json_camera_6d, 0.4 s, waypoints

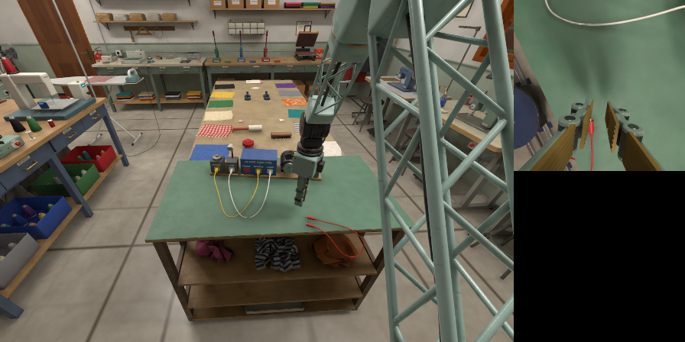R 184 117 929, -2 80 61, 46 -53 71, 24. Base. Camera 733, 0 -80 -59
{"arm": {"position": [0.184, 0.117, 0.929], "rotation": [-0.886, -0.291, 0.360, 0.463, -0.531, 0.710], "gripper": 0.024}, "base": [0.000, 0.000, 0.000]}

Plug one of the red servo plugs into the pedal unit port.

{"arm": {"position": [0.240, 0.169, 0.921], "rotation": [-0.950, -0.184, 0.251, 0.311, -0.564, 0.765], "gripper": 0.024}, "base": [0.000, 0.000, 0.000]}
